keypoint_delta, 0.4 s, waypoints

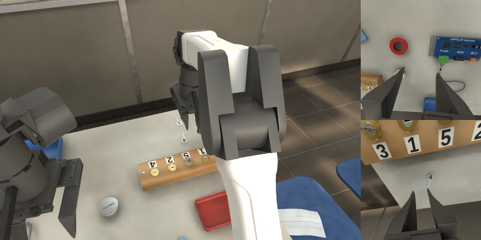R 25 449 460, -7 98 20, -95 0 -33, 30. L -226 385 137, 1 100 1, -98 1 -18, 75. Camera 492, -1 68 73, 100 2 0

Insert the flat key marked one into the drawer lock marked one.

R465521541491496519492495517 L500500500
